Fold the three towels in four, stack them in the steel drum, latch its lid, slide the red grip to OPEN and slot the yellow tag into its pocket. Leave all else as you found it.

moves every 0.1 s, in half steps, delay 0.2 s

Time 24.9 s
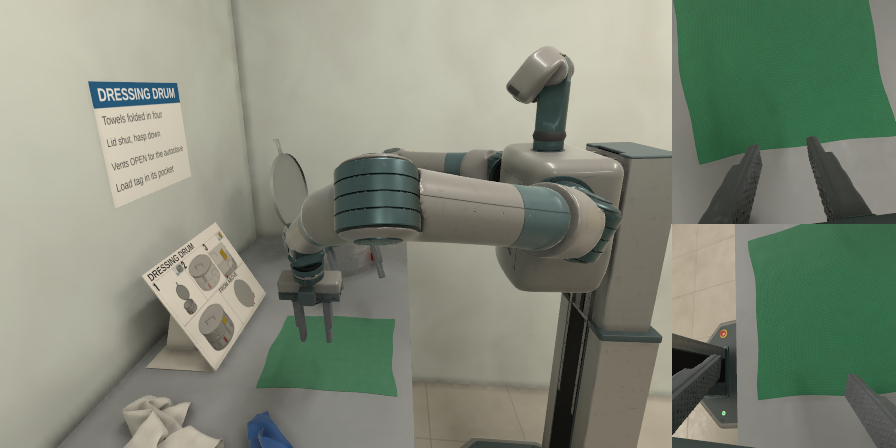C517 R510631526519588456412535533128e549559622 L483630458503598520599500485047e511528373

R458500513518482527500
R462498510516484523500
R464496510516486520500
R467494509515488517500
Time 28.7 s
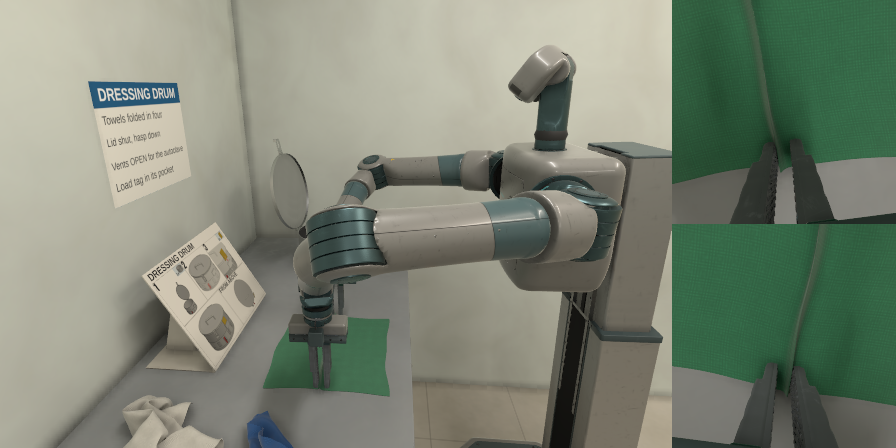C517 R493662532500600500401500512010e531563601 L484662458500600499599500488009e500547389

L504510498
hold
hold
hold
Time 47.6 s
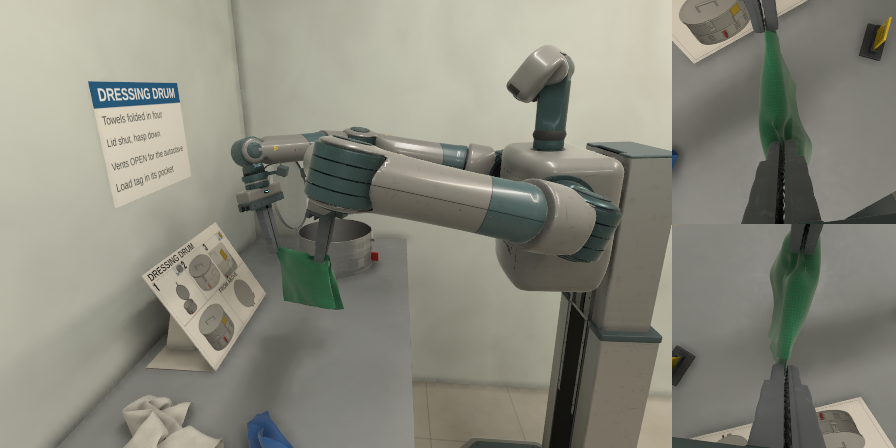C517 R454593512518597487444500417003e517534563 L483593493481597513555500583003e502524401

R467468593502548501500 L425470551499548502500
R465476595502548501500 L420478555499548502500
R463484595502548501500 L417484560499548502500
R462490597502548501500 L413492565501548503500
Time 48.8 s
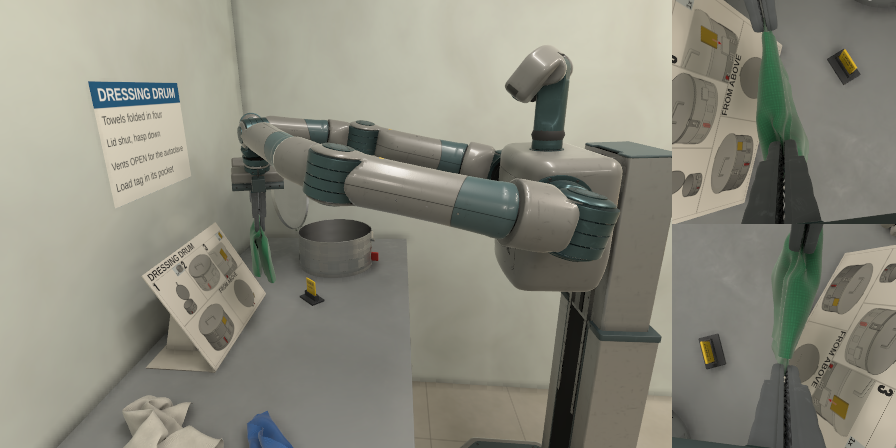C517 R435584558496597477402492483003e523530581 L441583523489597522598507517003e500531442

hold
L500500493499500502500
hold
R506498502
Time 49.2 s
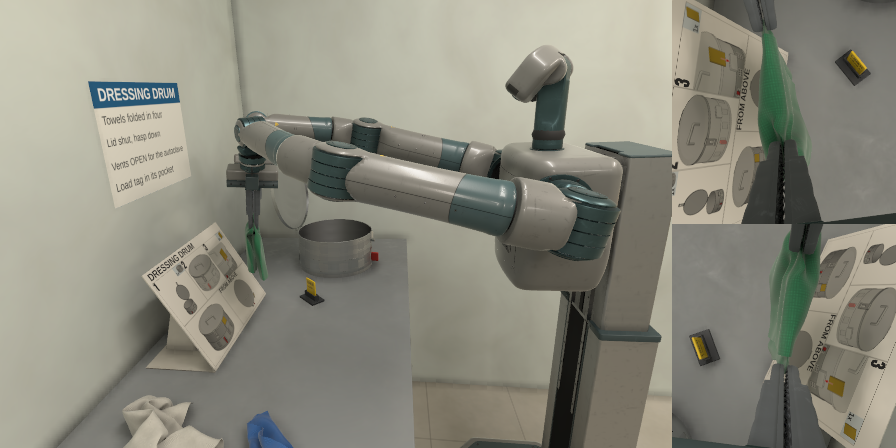C517 R434583559493597476401489487002e524530582 L439583525487597522599510513003e500531443

hold
hold
hold
hold
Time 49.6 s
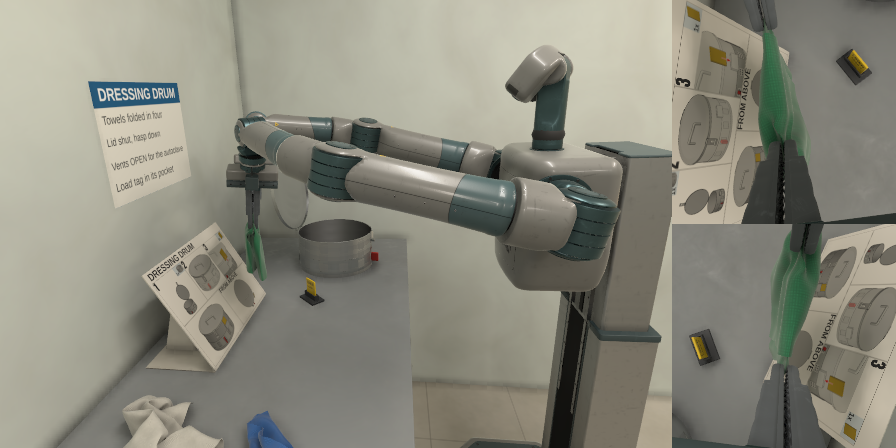C517 R434583560493597476401489487002e524530583 L439583525487597521599511513003e500531444

hold
hold
hold
hold
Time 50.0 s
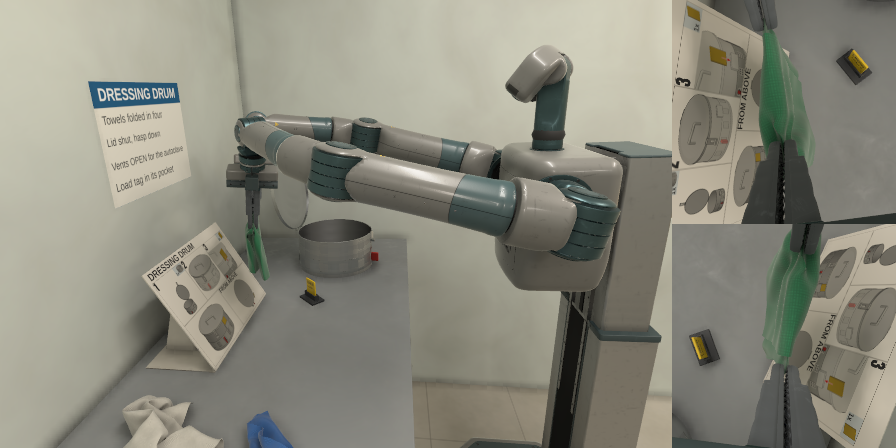C517 R434583560493597476401489487002e524530583 L439583525487597521599511513003e500531444

hold
B501497493
B503491479
B505484462
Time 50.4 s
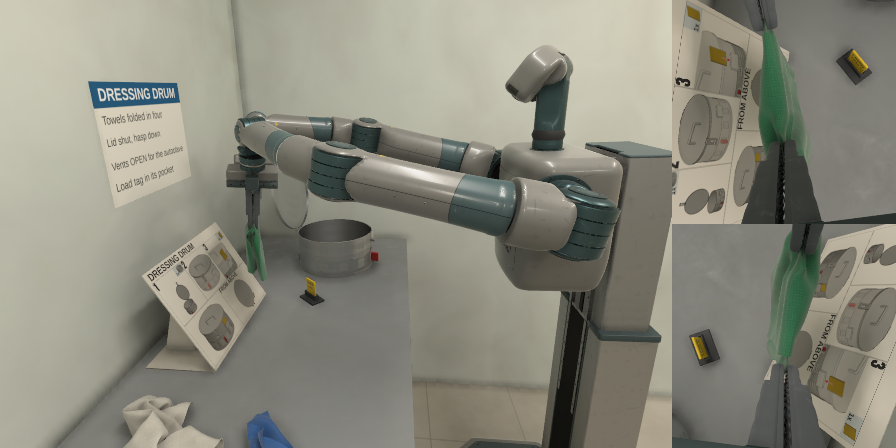C517 R434583560493597476401489487002e524530583 L439583525487597521599511513003e500531444

B506478448
B507473438
R507498507499502502500 B508470431
B509469428
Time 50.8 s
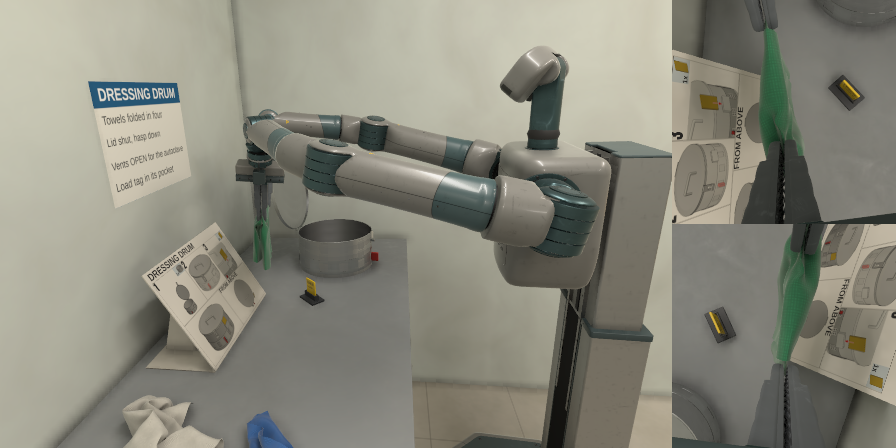C517 R442583583491597478401490496002e534530598 L443583549489597523599510503003e496531463

B508470430
R504496493 B507473436
B506477445
B505482457
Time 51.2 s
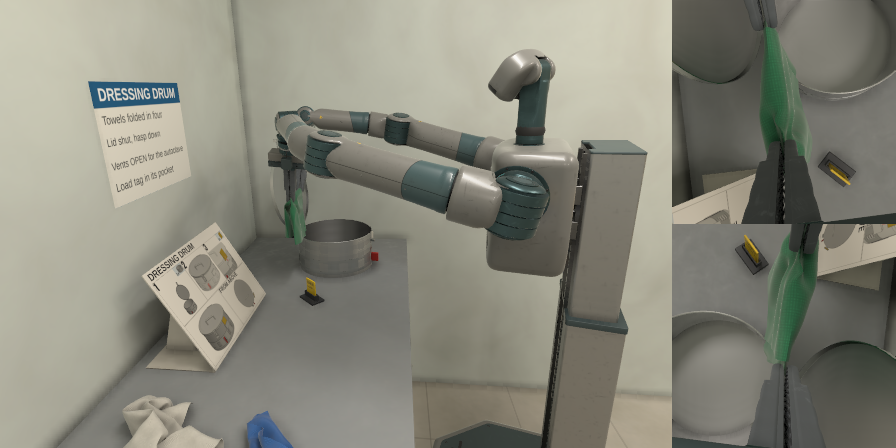C517 R467584634486597480402489518002e560530629 L461583600494597524598510483003e495531504

B503489473
hold
R499498490501500498500
hold
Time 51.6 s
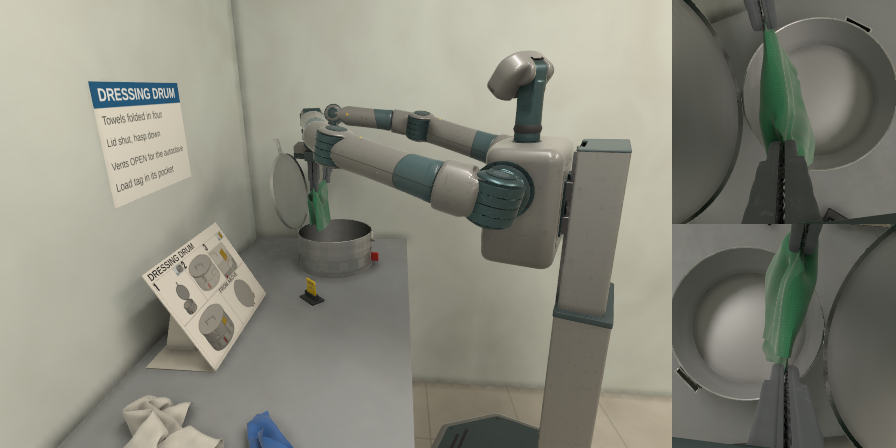C517 R489584663483597481405489531002e580530645 L478583630497597524595511470003e498531529

R504498498
hold
hold
hold
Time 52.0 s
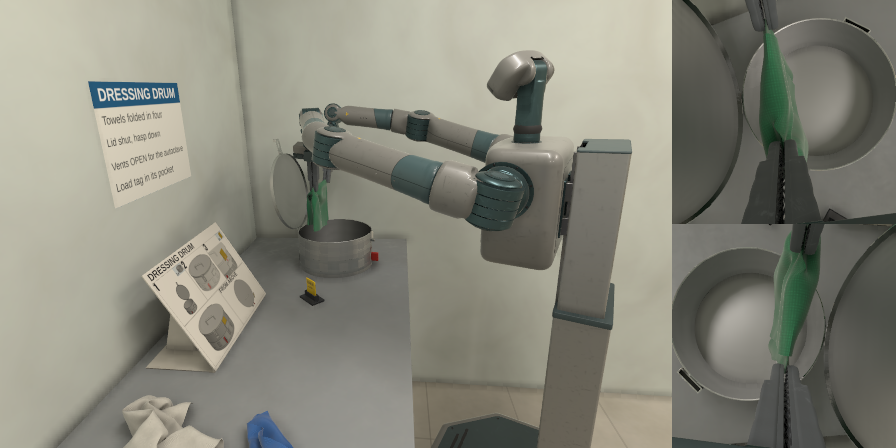C517 R487583661484597482405489530002e579530644 L477583627497597525595510470003e498531528

hold
hold
hold
hold
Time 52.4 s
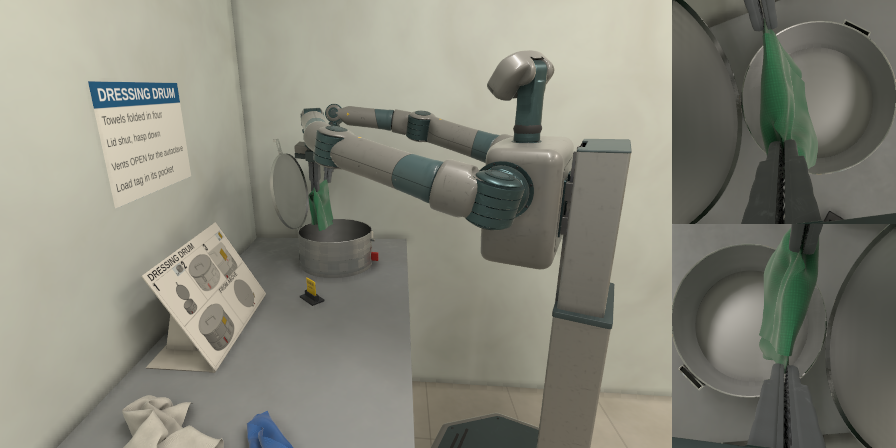C517 R488583662483597482405489530002e579530645 L477583629497597525595511470003e498531529

hold
R503498495 L502498497500500500500
R503498495
hold
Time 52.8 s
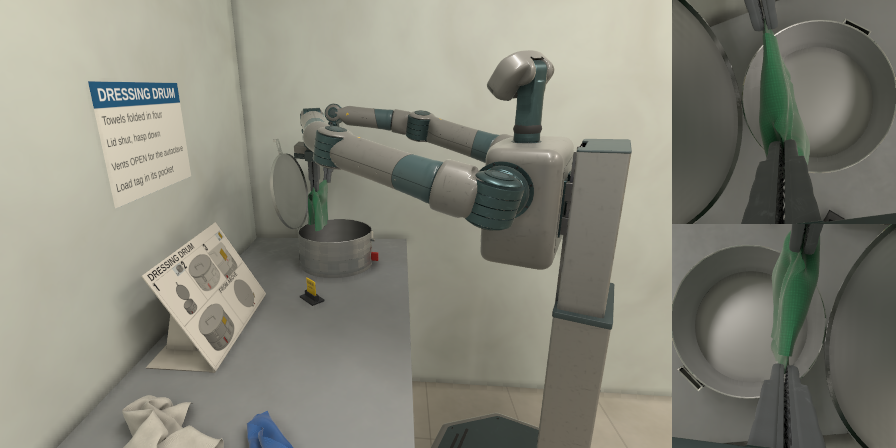C517 R488583662483597482405489530002e579530645 L477583628497597525595511470003e498531529

hold
hold
hold
hold
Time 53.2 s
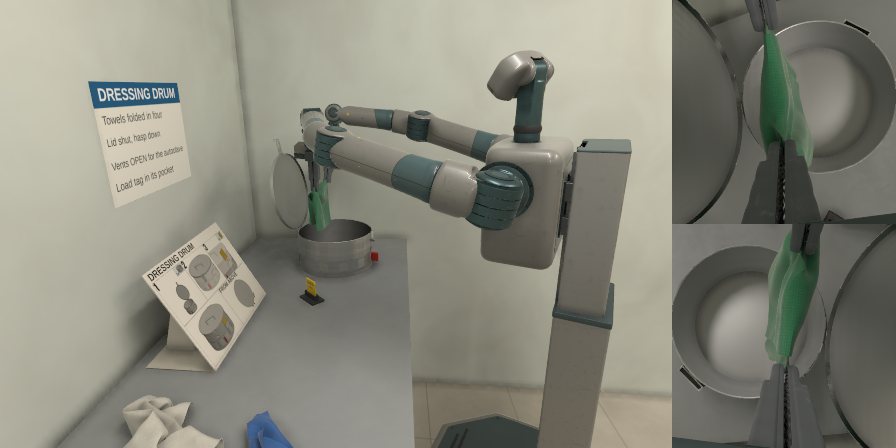C517 R488583662483597482405489530002e579530645 L477583628497597525595511470003e498531529

hold
hold
hold
hold
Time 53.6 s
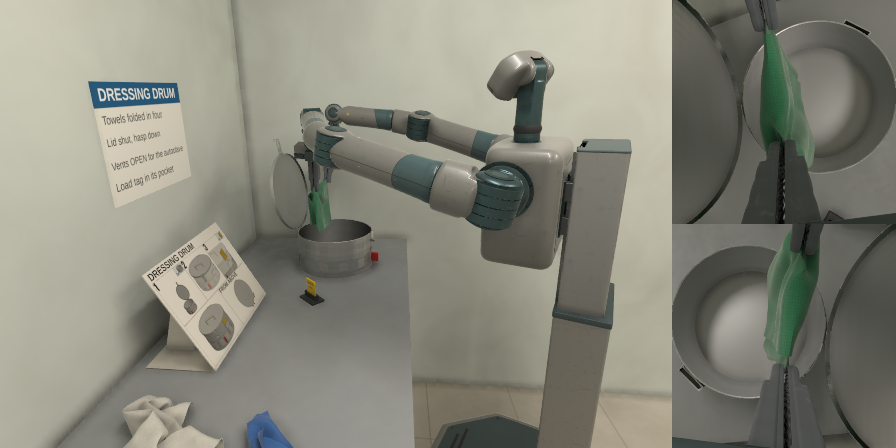C517 R488583662483597482405489530002e579530645 L477583629497597525595511470003e498531529

hold
hold
R487538501502500504500 L486540500502500504500
R471580507504500508500 L469582506502500508500
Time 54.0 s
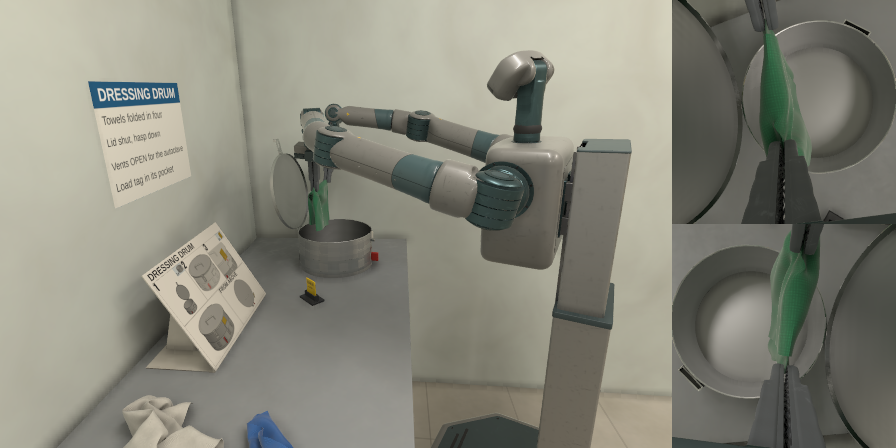C517 R488583662483597482405489530002e579530645 L477583629497597525595511470003e498531529

R458616513505500511500 L457618510502500511500
R452626514504500512500 L452626514504500512500
R454626515504500512500 L452626514504500512500
R461622512504498512500 L457622510504500512500
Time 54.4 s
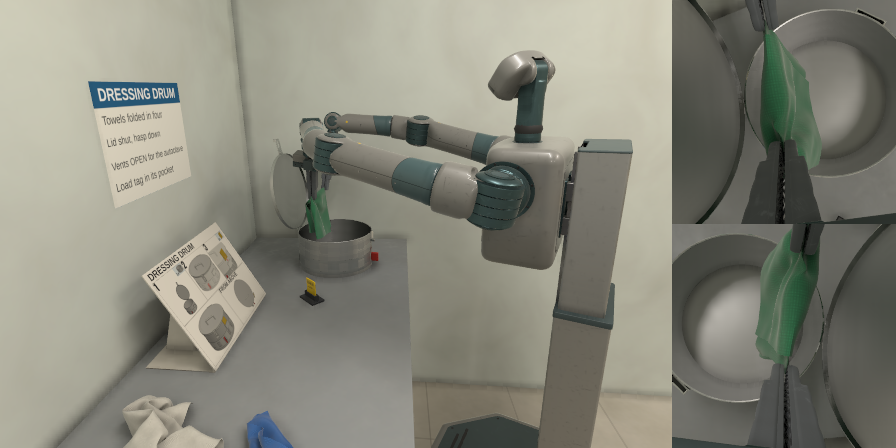C517 R483597663480596483406485530002e577539645 L472597630493596526594515470003e497540530

R476618508 L475618505
R498612499502500504500 L497612498
R534594489501500496500 L533596486499500497500
R568576478498502489500 L564576476497500491500
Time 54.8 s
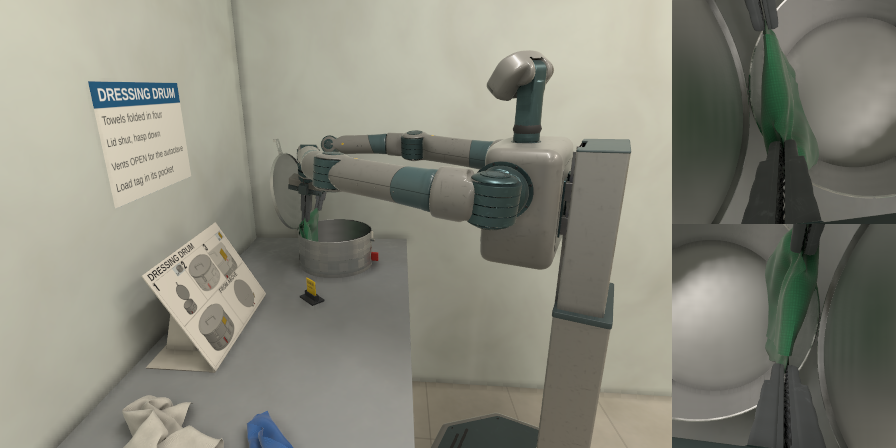C517 R476618666474595484406480529002e573552643 L466618632488595528593520471003e496552531

R587564471496500485500 L585564470496500485500
R595560470496500485500 L592562467494500484500
R592564470496500485500e549520538 L589568468494500484500
R587570471496500485500e540524529 L585570470494500484500
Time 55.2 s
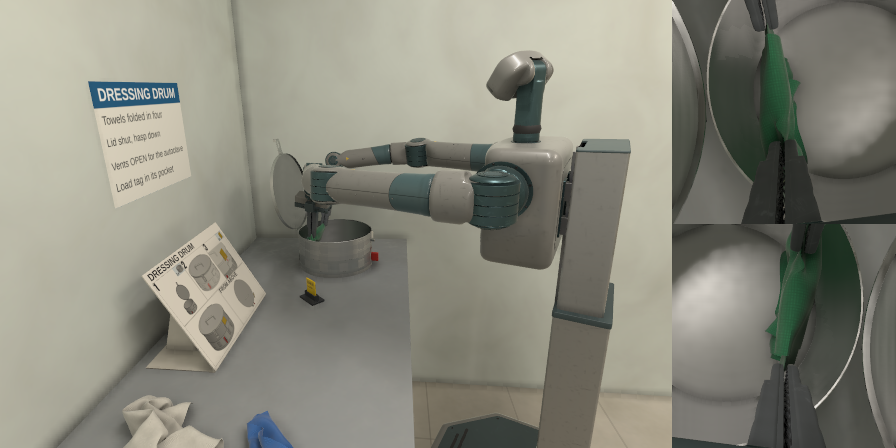C517 R486632663480597483406485529002e583556652 L476631629493596526594515470003e493558527

R582570471496500485500e535528523 L579572471494500484500
R578568473496500485500e534526518 L577568472494500487500
R574564475496500488500 L574566472496500488500
R570558477497500491500 L567560475497500491500
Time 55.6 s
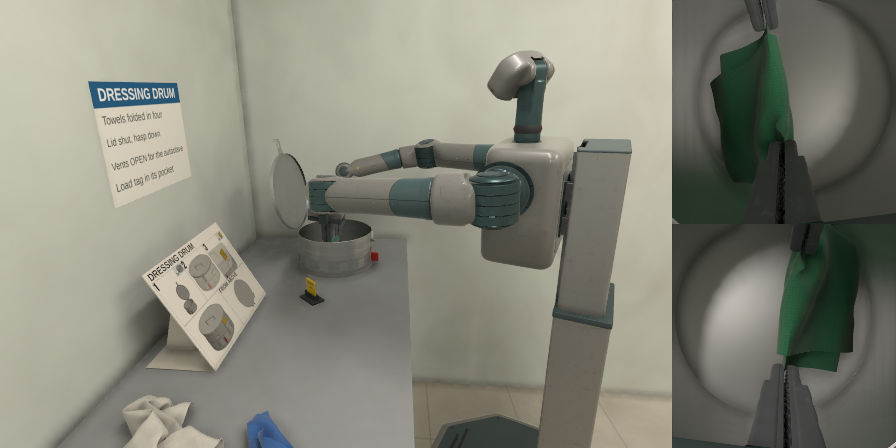C517 R498642659487597481405493529002e590558657 L488642626500597524595507471003e492563525

R553542482497500493500 L549542480
R531520489498500496514 L528520487498502496513
L513504492
R505490496 L506492494
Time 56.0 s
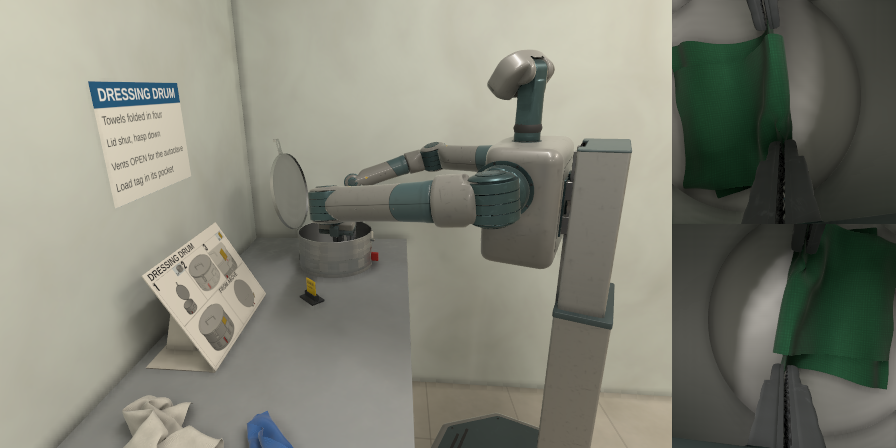C517 R511653655493598479404499530002e597562661 L500653622506597522596501471003e492570523

R501450496 L502452497
R497406498500500500534 L498408499500500500534
R487372501 L489374502
R482370502 L481370504
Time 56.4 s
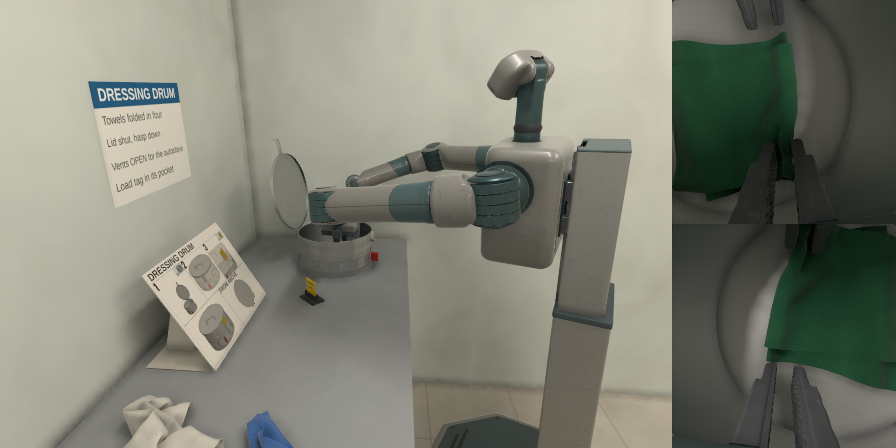C517 R511652655493597479404500529016e598561661 L501652621507598521595500470016e492569523

R483406501 L482406502
R490450501 L487450501
R496482499
L500494500
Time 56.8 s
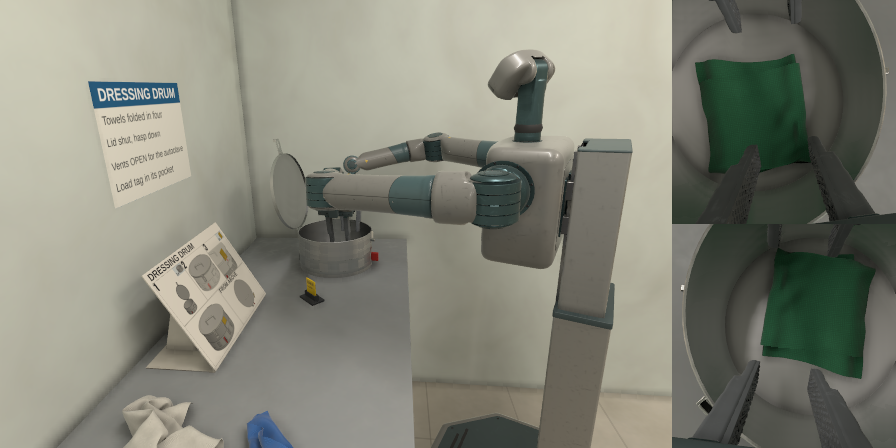C517 R509632656493597479404500530050e598552661 L498632622506598521595500470050e491558523

hold
hold
hold
L501498496
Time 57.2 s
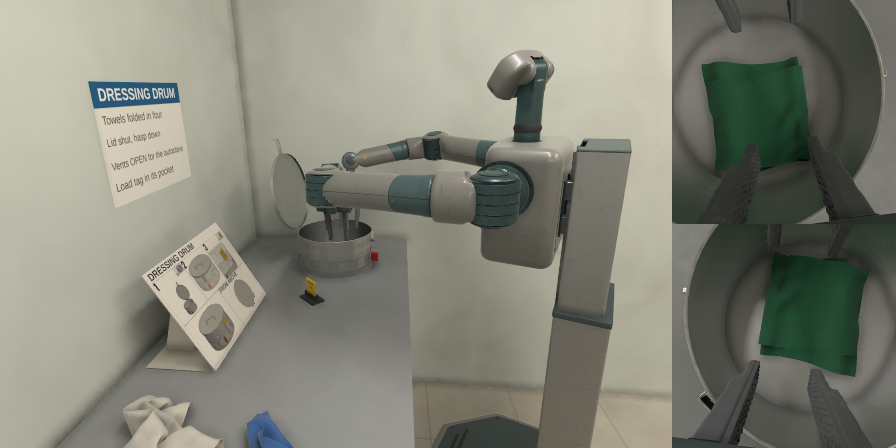C517 R508630656493597478404500530050e597551661 L498630622507598521595500470050e491557523

R501498496 L499498494
hold
hold
hold
hold
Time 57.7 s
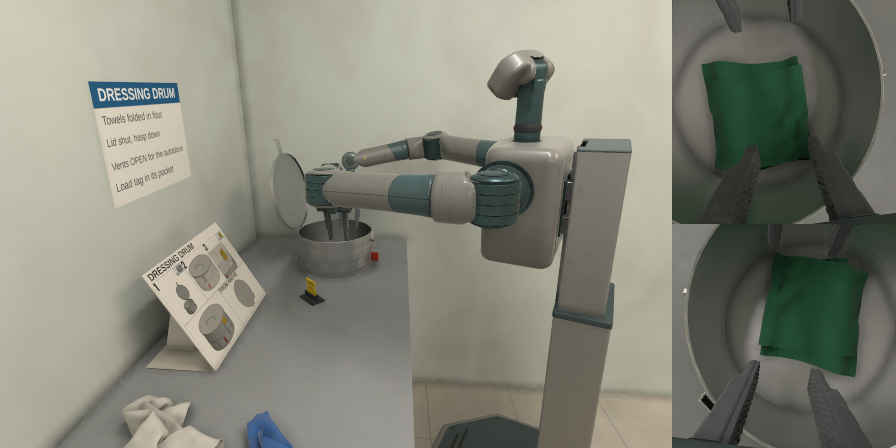C517 R508630656493597479404500530050e597551661 L497630622507598521595500470050e491557523

R492454502 L491454496
R482412505 L478412493500500500510
R478390507e471446478 L465392467
R482404505e470452477 L459410432497500501500
R489438502e478474483 L454444397496500502500
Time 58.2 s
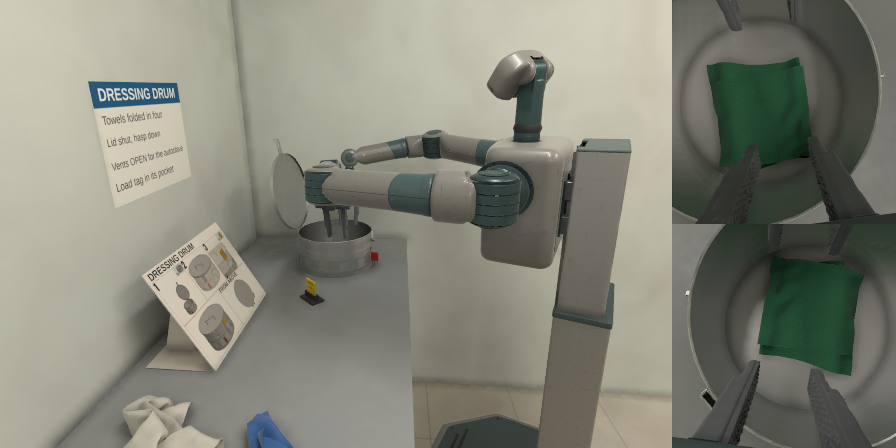C517 R506622657493597478404500529050e595546659 L495622622507598521595500470060e490551521

L454474378494500501500
L455498366492500502500
L457504363492500502500e461492390
L458506361492500502500
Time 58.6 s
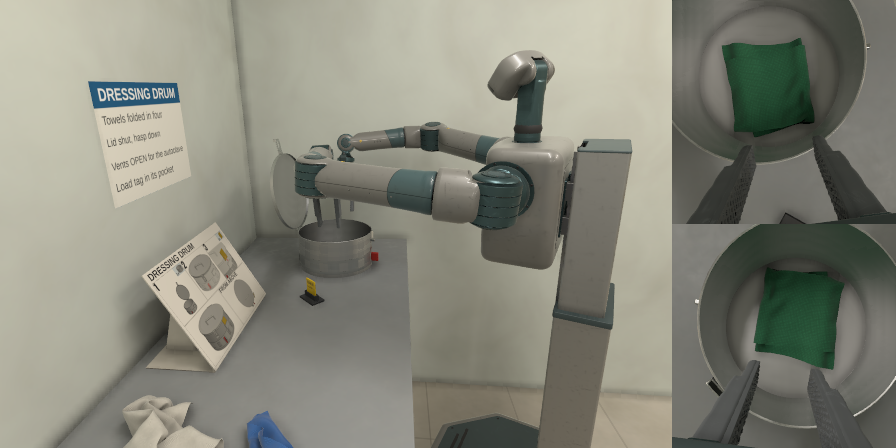C517 R504612657493597479404500529050e593542658 L488613606505598519595501470060e482547505

L458504361492500502500
L458506361492502502500
L458506361492502502500
L457506363492502502500
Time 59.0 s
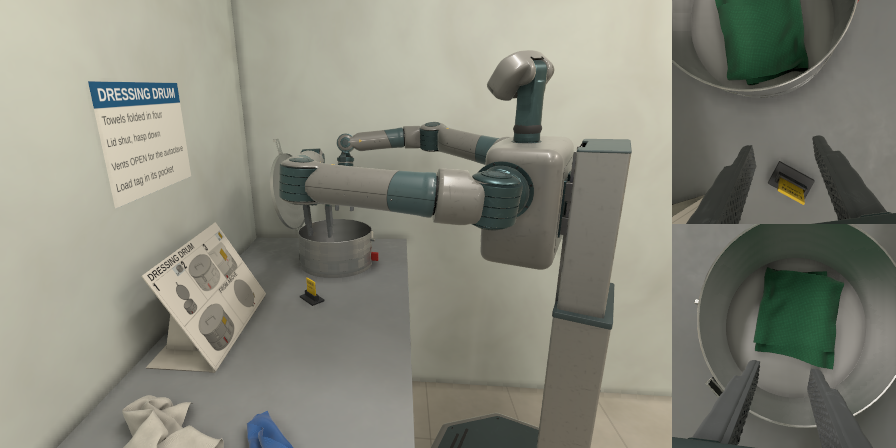C517 R504612657493597479404500530050e593542658 L480614583504599515595501470060e476545485

L457506363492500502500
L458504361492500502500e498498391
L460504362492500502500
L460504362492500502500
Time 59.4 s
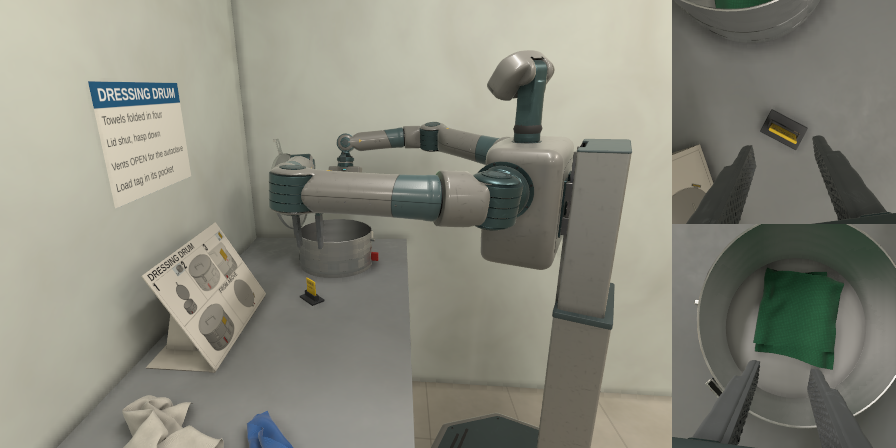C517 R504612657493597479404500529050e593542658 L473615563503599511595501469060e475546470

L459506364492500502500
L457506363492500502500
L459506364492502502500
L459506364492502502500
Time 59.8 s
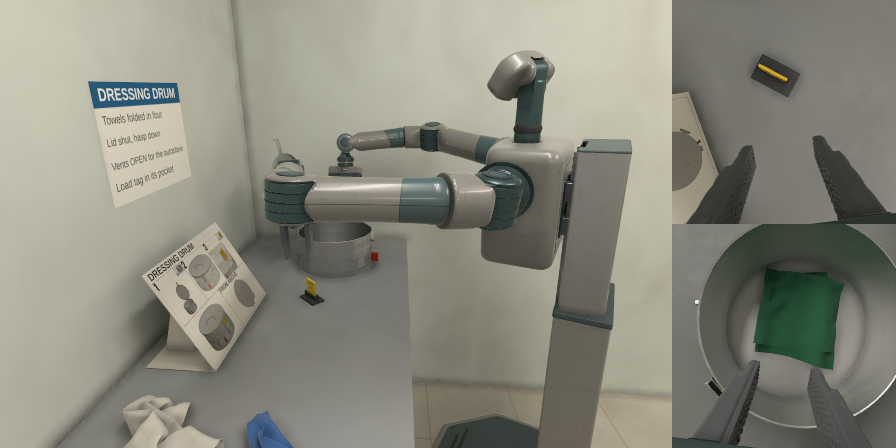C517 R504612657493597479404500530050e593542658 L465617537502600507595501469060e477546446

L459504364492502502500e528502408
L459504364493500503500
L461504371493500503500
L473502407
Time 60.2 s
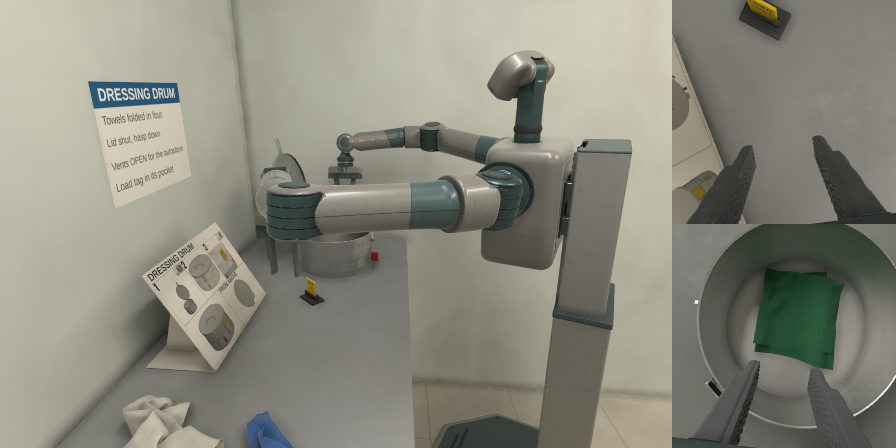C517 R504612657493597479404500529050e593542658 L459618517501600503595500468060e480547433

hold
L497498486497500501500
hold
hold
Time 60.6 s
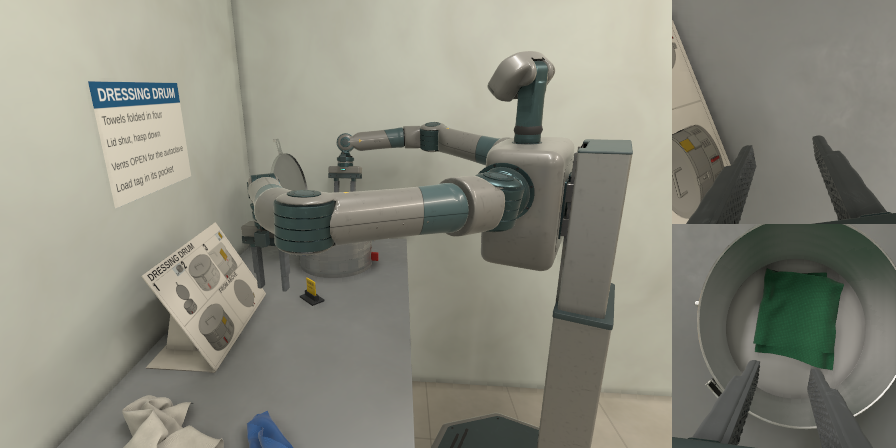C517 R504612657493597479404500529050e593542658 L453619500500600501595500468060e485548420

hold
hold
hold
R506498502 L505498503
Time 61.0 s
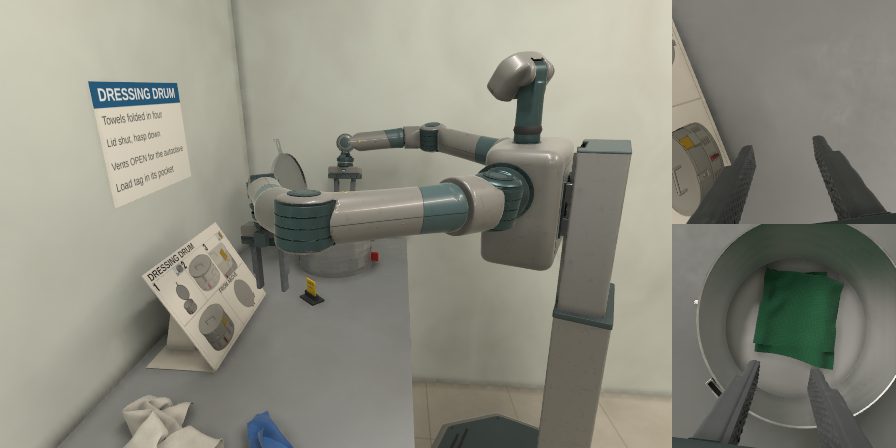C517 R504612657493597479404500529050e593542658 L453618500500600500595500468060e485548421

R505498503
hold
hold
hold
